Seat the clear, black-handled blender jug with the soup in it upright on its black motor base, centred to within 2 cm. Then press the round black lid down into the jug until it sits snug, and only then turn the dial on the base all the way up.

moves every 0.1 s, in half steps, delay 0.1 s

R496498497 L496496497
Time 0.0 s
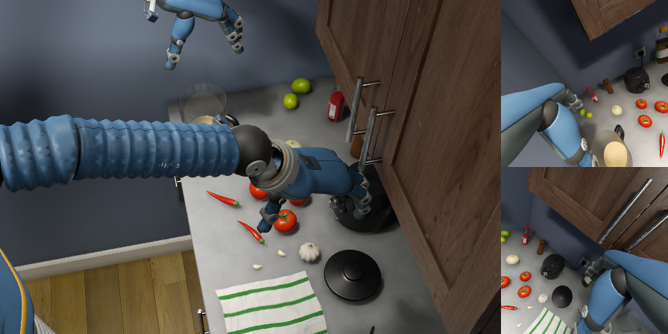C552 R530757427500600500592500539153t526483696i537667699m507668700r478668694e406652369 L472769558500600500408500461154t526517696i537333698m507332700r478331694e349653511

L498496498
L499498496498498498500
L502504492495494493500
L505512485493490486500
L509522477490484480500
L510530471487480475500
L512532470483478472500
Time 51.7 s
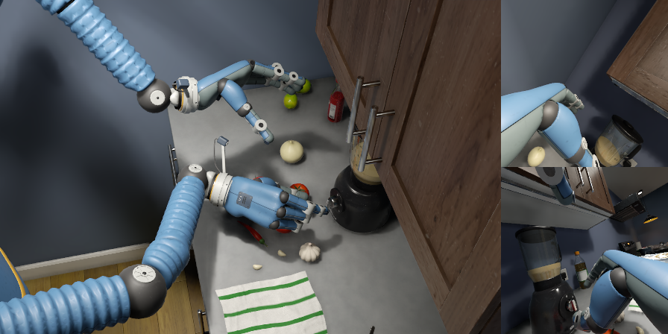C552 R541833484585549520545454423043t527528698i527623700m511570619r482565606e442786396 L521778518585538464456513411154t527518696i537333699m507332700r478332694e372689537

R518516504t500506500
R527524507t500505500i500496500
R533526511t500505500i500496500
R535520511t500505500i500496500
R531510510t500505500i500496500
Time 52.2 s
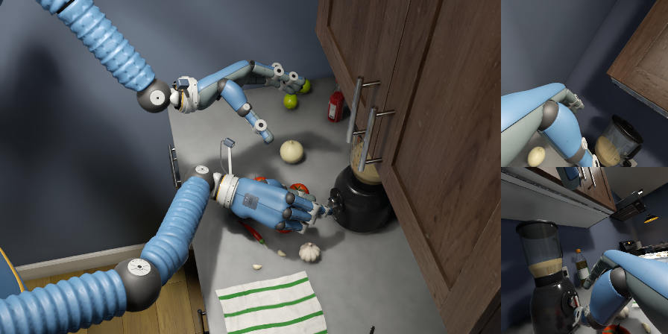C552 R547838486585549520545454423029t527538698i527617700m511570619r482565606e437788403 L521778518585538464457513411154t527518696i537333698m507332700r478332694e372689537

R527500507t500504500i500496500
R520496502t500504500i500495500
R513494498t500503500i500495500
Rt500503500i500495500
R499494496500500500500t500503500i500495500
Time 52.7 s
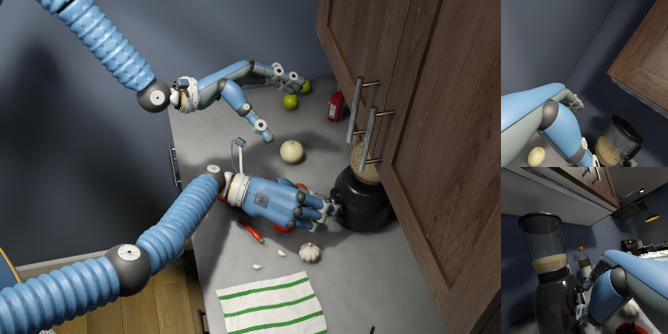C552 R552840488585549520545454423020t527544698i528611700m511570619r482565606e433788409 L521778518585538464456513411154t527518696i537333699m507332700r478332694e372689537

Rt500503500i500495500
Rt500503500i500495500
Rt499503500i500495500
Rt500503500i501495500
Rt500503500i501495500
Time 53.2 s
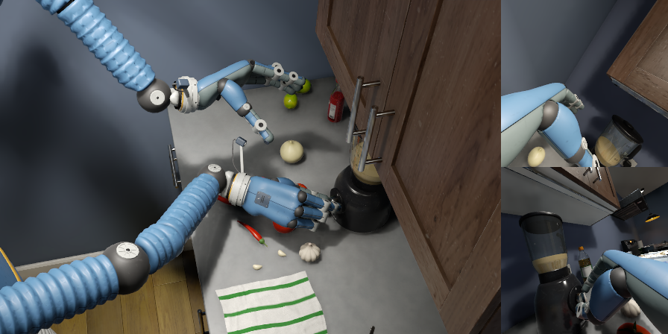C552 R553840489585549520545454423013t526548698i528604700m511570619r482565606e432788410 L521778518585538464456513411154t527518696i537333698m507332700r478332694e372689537

Rt500499500i500499500
R495496493502500502500t500505499i500494499m500500499r500500499
R495496493505500503500t501511497i501489497m500499495r500500495
R498496491516500509500t501516496i502484496
R500496492526502513500m500499495r500500495
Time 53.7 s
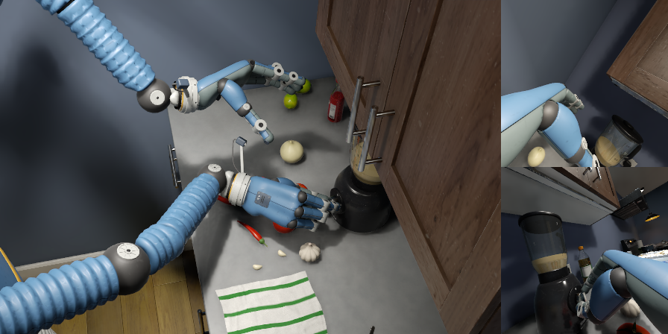C552 R552840488584550521545456422009t526550697i529601700m511570616r482565603e434787408 L521778518585538464456513411154t527518696i537333698m507332700r478332694e372689537

R500496492533502519500t502514496i503484495m500500495r500500495
R502496492538502522500m500500495
R502496492540502522500m500500495r500501496
R504496493540502522500m500500495r500501496
R503498495540502522500e517504467
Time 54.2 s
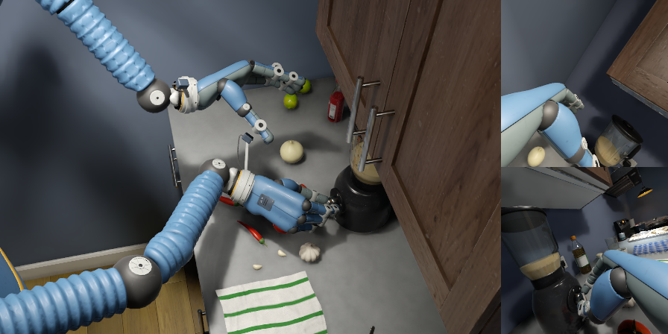C552 R552840488577554533548484414005t525553696i530599699m511570609r482565596e442785397 L521778517585538464456513411154t527518696i537333698m507332700r478332694e372689537

R503498495540502522500t504512497i501486496m500500495r500501496
R503500495542502523500
R503500495542502523500m500501496r500502497
R503502495540502522500
R503502495540502524500m500502498r499502498
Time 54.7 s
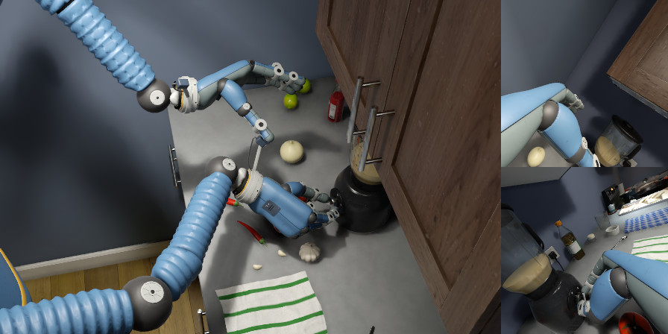C552 R552840487570553548546518413005t525553697i529599699m511570603r482567591e447786385 L521778518586537464457513411154t532517697i537333698m507332700r478332694e372689537

R505500495542502527500 Lt495501499
R505502495542502527500 Lt499500500
R505502495542502525500e502520468
R505504495542502525500
R503506496540502524500
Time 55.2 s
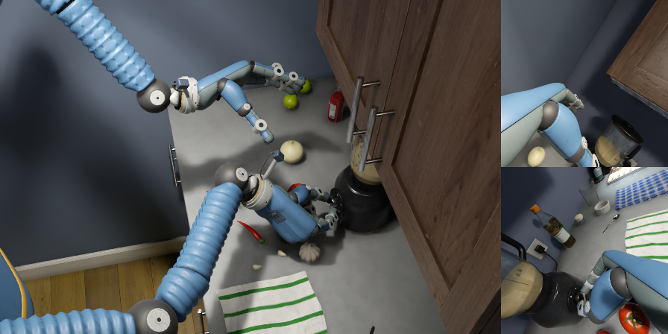C552 R553840487561548563538552424006t525553697i529598699m511572601r481569590e450790374 L521778518585538464456513411154t526517696i537333698m507332700r478332694e372689537

R505506497536502522500
R504504499529502516500
R504500499520502510500t506512497
hold
hold
